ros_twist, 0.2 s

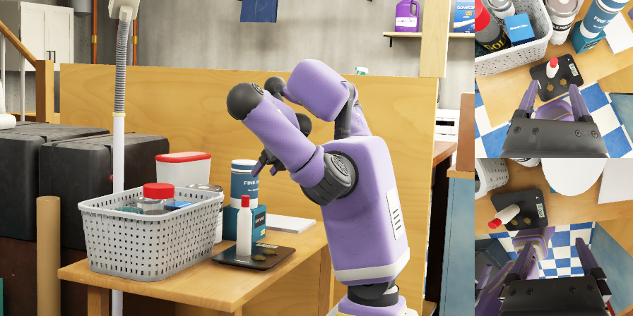R 373 -248 285, 0 0 -100, 0 -100 0, 68. L 310 -39 256, 61 -34 -72, -48 -88 0, 50. Camera -370 1609 539, 41 -90 -14, -91 -42 3

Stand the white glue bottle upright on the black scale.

right_twist: {linear: {x: 0.000, y: 0.000, z: 0.000}, angular: {x: 0.00, y: 0.00, z: 0.00}}
right_gripper: {position: 0.068}
left_twist: {linear: {x: -0.009, y: 0.003, z: 0.011}, angular: {x: 0.00, y: 0.00, z: 0.00}}
left_gripper: {position: 0.050}
